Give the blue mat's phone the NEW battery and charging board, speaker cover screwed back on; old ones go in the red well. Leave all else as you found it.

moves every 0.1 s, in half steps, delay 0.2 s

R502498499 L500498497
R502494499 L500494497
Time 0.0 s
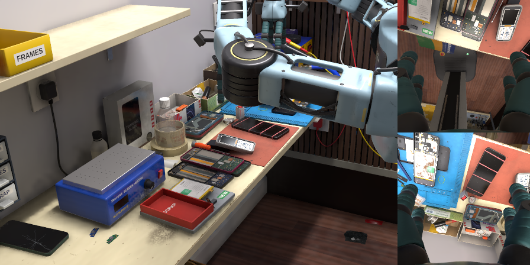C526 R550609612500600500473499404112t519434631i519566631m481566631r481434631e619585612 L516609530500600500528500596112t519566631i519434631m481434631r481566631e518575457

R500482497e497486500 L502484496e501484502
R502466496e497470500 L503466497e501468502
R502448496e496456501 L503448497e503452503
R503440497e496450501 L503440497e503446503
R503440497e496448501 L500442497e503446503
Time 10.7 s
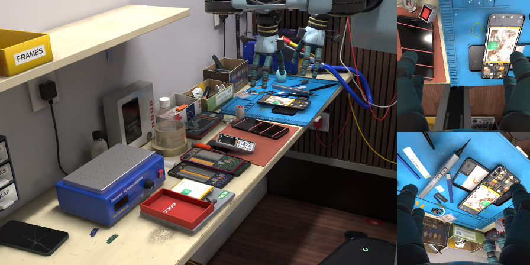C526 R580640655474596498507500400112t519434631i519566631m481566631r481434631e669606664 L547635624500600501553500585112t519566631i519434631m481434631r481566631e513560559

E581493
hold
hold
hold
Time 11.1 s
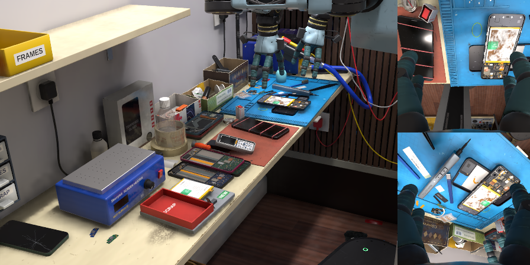C526 R580640655474596498507500400112t519434631i519566631m481566631r481434631e669606664 L547635624500600501553500585112t519566631i519434631m481434631r481566631e513560559

hold
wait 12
Rt500511500i500489500m500490500r500510500 Lt500495500i500505500m500505500r500495500
Rt500512500i500488500m500488500r500512500 L501500502t500489500i500511500m500511500r500489500
R502500499t500511500i500489500m500489500r500511500 L500502504t500496501i500507502m500507502r500493502
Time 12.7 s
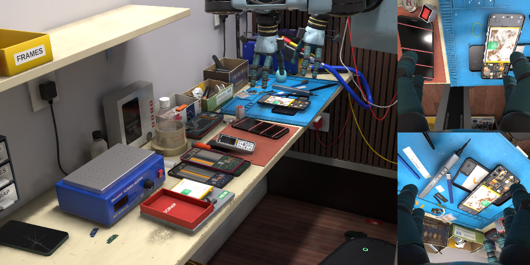C526 R580640655474596498507500400112t519435631i519565631m481566631r481435631e669606664 L547635624500600501553500585112t519566631i519434631m481434631r481566631e513560559

R502502499t500511499i500490499m500490499r500510499 L500504507t500486502i500523503m500522503r500477503
R502504499t500511500i500489500m500489500r500511500 L499506510t500492499i500508499m500508499r500492499
R501506497t500511500i500489500m500489500r500511500 L500508512t500492499i500506498m500506498r500494498
R500506496501500502500t500512500i500488500m500488500r500512500 L500508512t500493498i500503498m500503498r500497498
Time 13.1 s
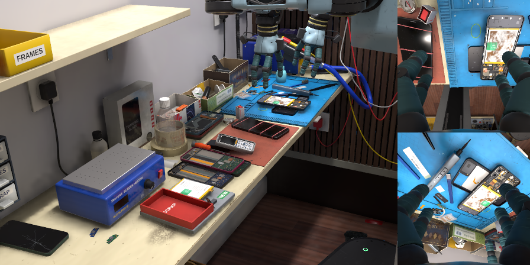C526 R580640655474596498507500400084t519451631i519551631m481551631r481449631e669606664 L547636625500600500553500585087t519553633i519450634m481450634r481550634e514561560

R498506492500502504500t500512500i500489500m500489500r500511500 L499506510t500490491i500508491m500509491r500491491
R493508481501504513500t500512500i500489500m500489500r500511500 L499504510t500488487i500511488m500511488r500489488
R486512466500506523500t500512500i500488500m500488500r500512500 L501504509t500495491
R480514451499508533500t500512500i500488500m500488500r500512500 L503508512t500495493i500505492m500505492r500495492
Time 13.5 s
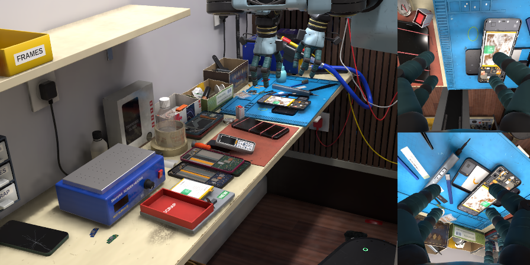C526 R580641655472596498506500400056t519466631i519538631m481538631r481462631e669607664 L547637627500600500553500585067t519541627i519458628m481458628r481542628e514561561

R475516440500512542500t500511500i500488500m500488500r500512500 L505512516t500498499i500504499m500504499r500497499
R472516435500514547500t500506500i500489500m500488500r500512500 L510520524t500491497i500512497m500512497r500488497
R470518432501514548500t500504500i500494500m500494500r500506500 L515526533t500498498i500502497m500502497r500498497
R472522435500512547500i500498499m500498499r500502499 L522534540t500496498i500506497m500506497r500493497
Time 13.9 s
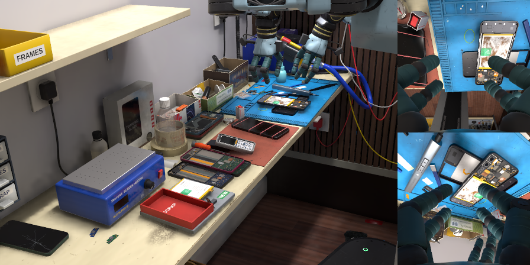C526 R576644647455589500501501400028t519480631i519524632m481524632r481476632e674609660 L547639630500600500553500585053t519535619i519465620m481465620r481535620e515562563

R475528440500510542500t500505499i500493498m500493498r500507498 L524538544501502502500t500503500i500495500m500495500r500505500
R484536454501508532500t500500499i500498500m500498500r500502500 L526540543t500502500i500497499m500497499r500503499
R490546469500506523500t500499500 L528540539
R494548483 L530540533
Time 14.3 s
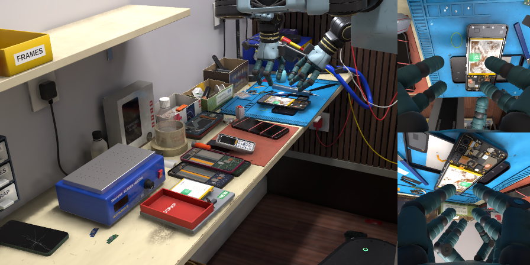C526 R571647637435576504494500400017t519484631i519518630m481518630r481482631e681614651 L550645636500600500553500585047t519532617i519469618m481469618r481531618e519566570

R498548492 L531540523
R501540497 L528542516
R502532499 L526542508
R502522496 L520540502
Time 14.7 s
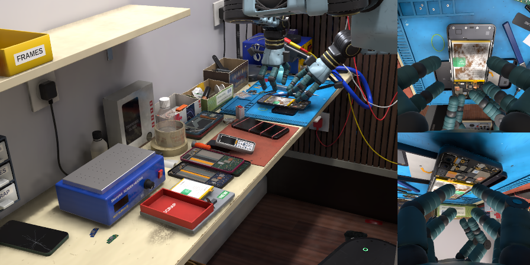C526 R569655635429571506492500400020t519482631i519518631m481518631r481482631e684616645 L555651642499600500553500585050t519533617i519467616m481467616r481533616e525570577

R503520498 L513536499
L506528499
R502520499 L503522498
hold
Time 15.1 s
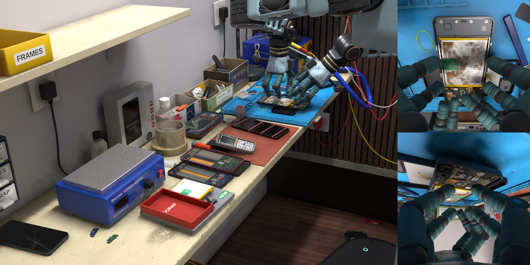C526 R569657634428570506492500400019t518482631i519517631m481518631r481482631e684616645 L558658643499600500553500585050t519533617i519467616m481467616r481533616e529574579

hold
Ri500502501
hold
Rt501501501
R502520499
hold
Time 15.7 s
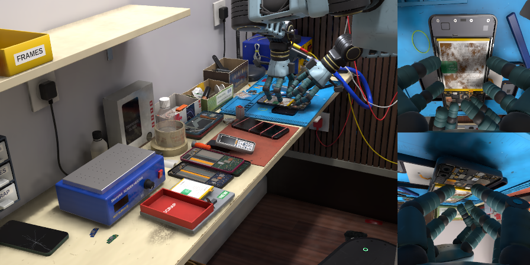C526 R569657635429570506491500400019t518482631i519518630m481518631r481482631e684616645 L559660643499600501553500585050t519533617i519467616m481467616r481533616e529576579

Rt502500501i500502502
hold
L498500501
Rt502500500
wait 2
Ri500503502
hold
Ri500504502
L500502500
L500504500
L497508499
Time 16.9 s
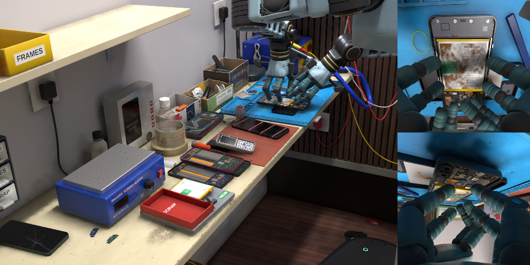C526 R569656634429570506492500400019t518482631i519517631m481518631r481482631e684616645 L559660643499600501553500585050t519533617i519467616m481467616r481533616e529576579

Rt503501500i500505502 L497510499
L497512499
L500512500
Ri500505502 L500512500
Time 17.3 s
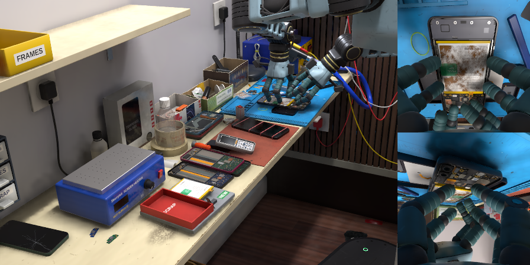C526 R569656634429570506492500400019t518482631i519517631m481518631r481482631e684616645 L558661643499600501553500585050t519533617i519467616m481467616r481533616e530576580

Ri500505502 L500510500
L499508498
L499508498
Ri500506502 Lt500501500
hold
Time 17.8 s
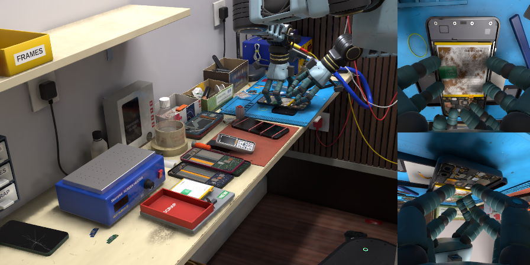C526 R569656634428570506492500400019t519482631i519517631m481518631r481482631e684616645 L558663643499600501553500584049t519533616i519467616m481467616r481533616e530577580

hold
Lt500490493i500510493m500510493r500490493
hold
Lt500493496i500506497m500506497r500494497
Ri500506502 Lt500493498i500511497m500511497r500490497
Lt500486494i500521491m500521491r500480491
Lt500481490i500528484m500528484r500472484
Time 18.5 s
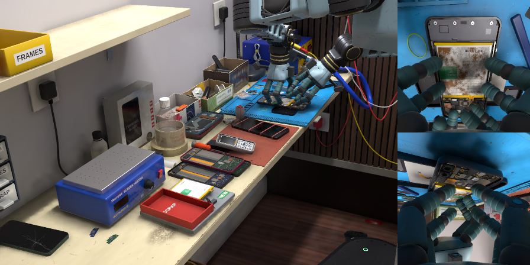C526 R569656634428570506492500400019t519482631i519517631m481518631r481482631e684616645 L558663643499600500553500585046t519531614i519469615m481469615r481531615e530577580

hold
Ri500507502
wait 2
L498502501
L497498499
Rt502500500i500507503 L497494499
L499490498
L500486500
L496482500
Rt502499501 L492482502
L485484507
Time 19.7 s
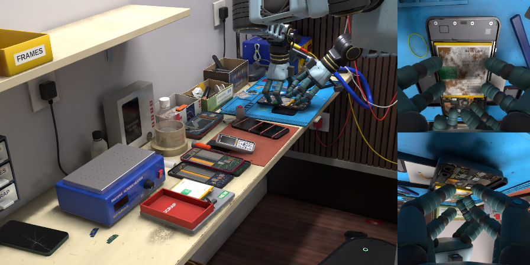C526 R569656635429570505492500400019t519483630i519518631m481518631r481482631e684616645 L558662643499600500553500585046t519530614i519469615m481469615r481531615e530577580

Rt502497502 L478484514
L471482518
L469474519
Rt501496501 L472462515
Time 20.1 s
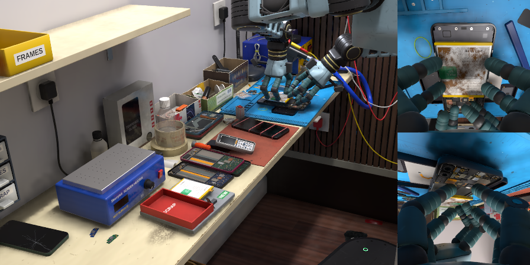C526 R569656634429570506492500400018t519484631i519518631m481518631r481482631e684616645 L556660644499600501553500585046t519530614i519469615m481469615r481531615e529576579

Ri500507502 L475454513
L480458510
Rt501496502 L485466507
Rt501496502i500508502 L491480505
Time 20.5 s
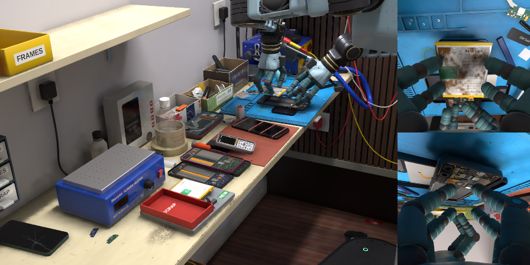C526 R569656634429570506492500400018t519483631i519517631m481518631r481482631e684616645 L552654647499600501553500585046t519530614i519469615m481469615r481531615e528573579

Rt501495502
hold
hold
Rt501494502 L492498484
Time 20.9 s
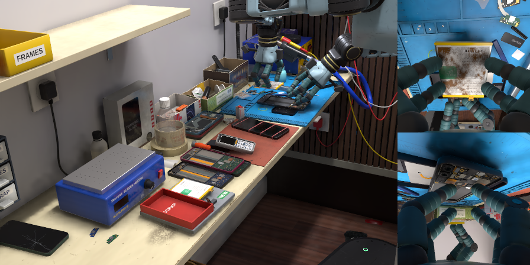C526 R569656634429570506492500400018t519484631i519517631m481518631r481482631e684616645 L550650648499600501553500585046t519530614i519469615m481469615r481531615e528571579

Ri500508502 L485494467
L469490437
Rt501493502 L454484413
L446482392
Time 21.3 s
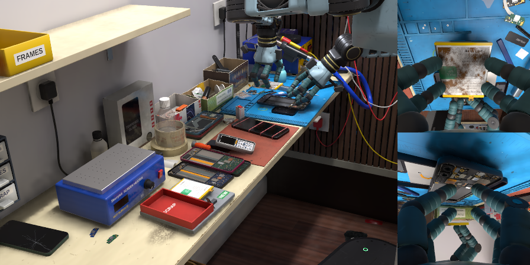C526 R569656634429570506491500400018t519484631i519517631m481518631r481482631e684616645 L549649645499600501553500585046t519530614i519469615m481469615r481531615e526570578

L445482379
Ri500509502 L443484376e445470383
Rt501493503 L441486377
L442484381
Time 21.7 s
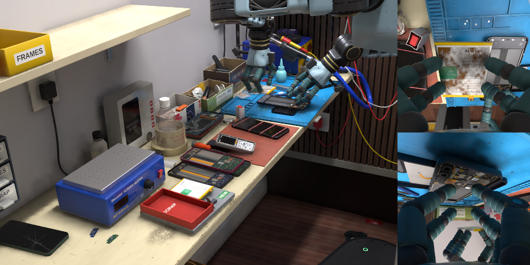C526 R569656634429570506491500400018t519483631i519517631m481518631r481482631e684616645 L540646627499600502553499584046t519530614i519469615m481469615r481531615e516567563

Rt501492503 L442484381497502499500
L441486379497504499500
L440490378497506499500
Rt501492502 L436492375497508499500
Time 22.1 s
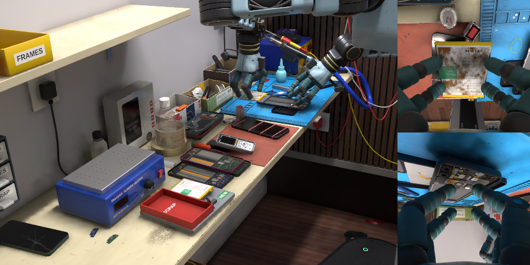C526 R570656634429570506492500400019t518483631i519518631m481518631r481482631e684616645 L530644608499600502554499584046t519530614i519469615m481469615r481531615e509563542

L435494373497510499500
L433496375497510499500
L434498376497510499500
L432502377497510499500
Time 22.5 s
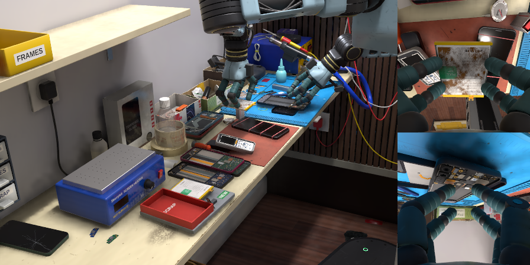C526 R570656634429570506492500400019t518482631i519518631m481518631r481482631e684616645 L520642587499600502558499582046t519530614i519469615m481469615r481531615e510561519

Ri500509503 L434504376497508499500
L441506372497506499500
Ri500510503 L450504369498504501500
L462504364498504501500
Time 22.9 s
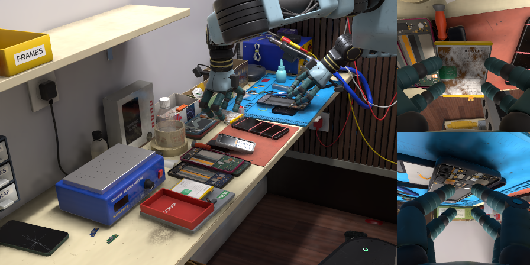C526 R570656634429570506492500400019t518482631i519517631m481518631r481482631e684616645 L509642566500600502562499578046t519530614i519469615m481469615r481531615e518561498

L468504363e594504412
Rt502493502 L471504363e592508425
L473504367
Rt502494501i500511503 L473504367
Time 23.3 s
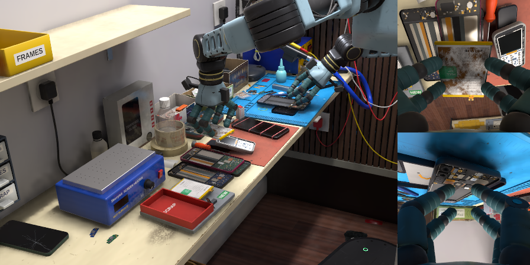C526 R570656634429570506492500400019t518482631i519517631m481518631r481482631e684616645 L502643544500600502564499577046t519530614i519469615m481469615r481531615e532560482

L472502365
L472502365e569498467
L473504364e563500473
Ri500512503 L474506366e551500480
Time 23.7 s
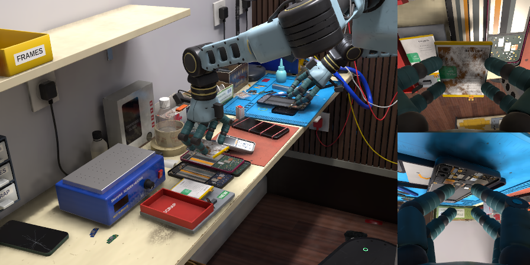C526 R570656634429570506492500400020t518481631i519517631m481518631r481482631e684616645 L498643521500600502564499577046t519530614i519469615m481469615r481531615e546561472

Rt502495502 L473504367t500482491i500529483m500529482e543500486
Re500504488 L476502372
L480502379
L486502403
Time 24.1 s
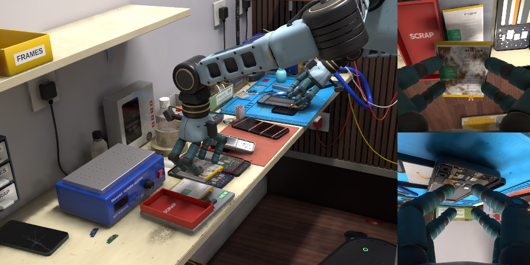C526 R570656634429570506492500400020t518481631i519517631m481518631r481482631e684616645 L493644498500600502564499577046t519531614i519469615m481469615r481531615e556560468

Ri500512504 L487500428
Rt502495502 L491498461
Ri500513504 L495498484
Rt502496501i500513503
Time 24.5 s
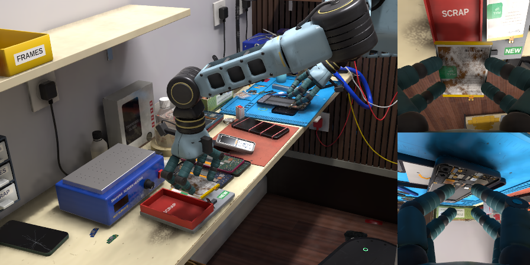C526 R570656634429570506492500400020t518481631i519517631m481518631r481482631e684616644 L491645482500600502564499577046t519531614i519469615m481469615r481531615e560561467

Ri500514503
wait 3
Rt503497501i500514503
L500500507
Ri500514503 L498500508
hold
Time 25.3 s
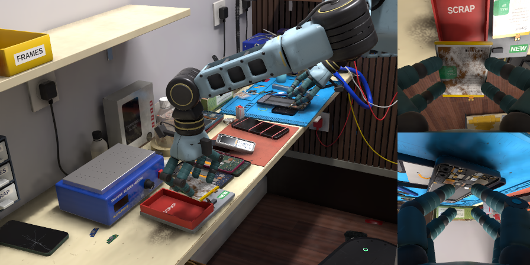C526 R570656634429570506492500400020t518481631i519517631m481518631r481482631e685616644 L490645481500600501564499577046t519531614i519469615m481469615r481531615e560561467

hold
Rt502497501
Ri500512502
hold
Ri500511502 L496500505
L487506513500496500500
Ri500510502 L471516522500494500500
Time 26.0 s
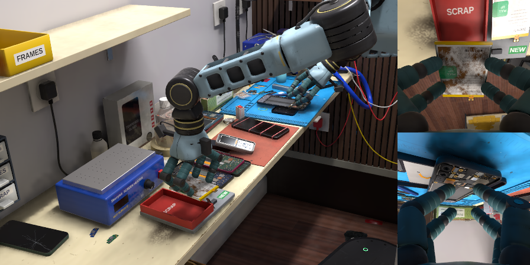C526 R569656634429570506492500400022t519482631i519520631m481518631r481482631e684616644 L490645481500600501564499577046t519531614i519469615m481469615r481531615e559561467

L453526534500490500500
Rt501497501i500509502 L442534540500490500500
L444540539498490501500
Ri500508503 L454542533498492501500
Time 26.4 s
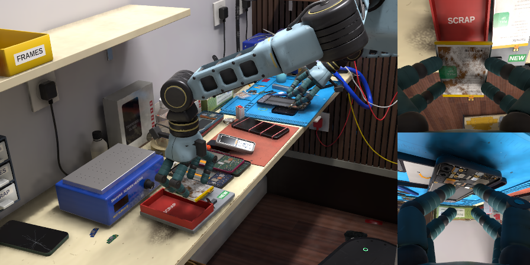C526 R569656634429570506492500400022t519482631i519520631m481518631r481482631e684616644 L486647484500600501561499579046t519531614i519469615m481469615r481531615e554561469

L472544519e458512523
L486540511
Ri500508503 L496534505
Ri500507502 L500526504
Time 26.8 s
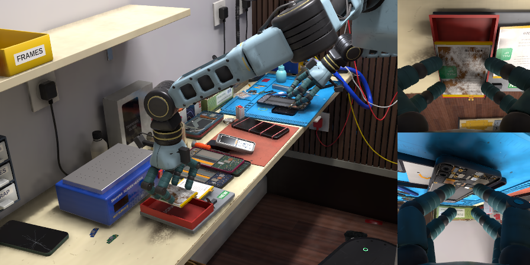C526 R569656634429570506492500400022t519482631i519519631m481518631r481482631e685616644 L478654489500600501557499582046t519531614i519469615m481469615r481531615e543563474

L502518503
L500512504
hold
hold
